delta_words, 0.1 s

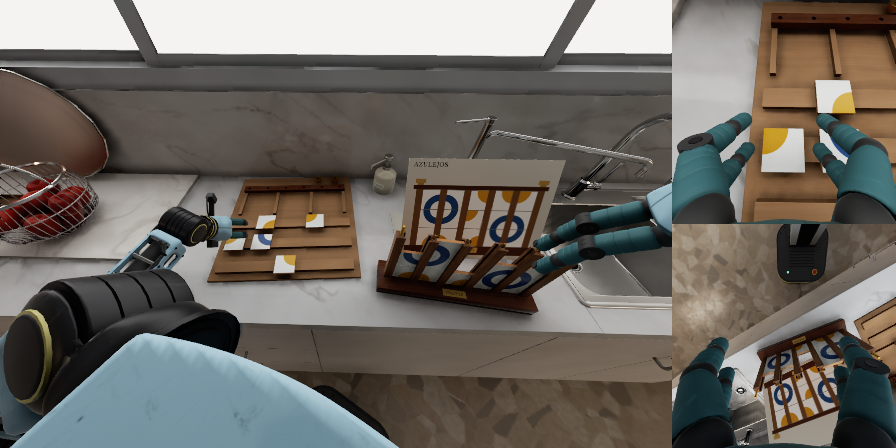R 307 226 118, 0 100 0, -85 0 52, 112, tips 19 -66 131, 19 66 131, -19 66 131, -19 -66 131. L -322 534 446, -2 79 62, 100 0 4, 67, tips 18 41 131, 19 -41 131, -19 -41 131, -19 41 131. Base. Head 32 49. Camera 1533, 0 75 66, 100 0 0

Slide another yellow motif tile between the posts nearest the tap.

R right 0i500500500m500500500 L down 26 near 1 open 1t500500500i500500500m500500500r500500500 B500500500
